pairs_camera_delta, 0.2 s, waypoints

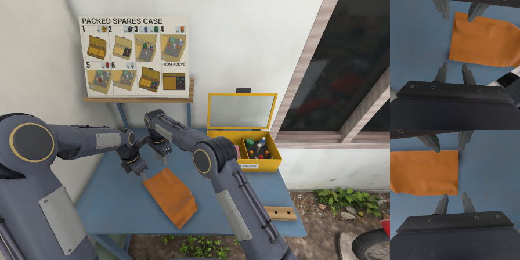R -155 141 766, -1 81 58, -73 -41 55, 34. L -229 194 706, 9 74 67, 72 41 -55, 35. Base. Head 0 41. Camera 697, 0 -75 -66

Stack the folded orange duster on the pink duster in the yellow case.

R: position x=+0 y=+3 z=+3 rotation rx=-0.1 ry=+0.4 rz=+0.3 | L: position x=+0 y=+3 z=+2 rotation rx=-0.1 ry=+0.4 rz=+0.3 | base forward=+0 left=+0 turn_left=+0.0
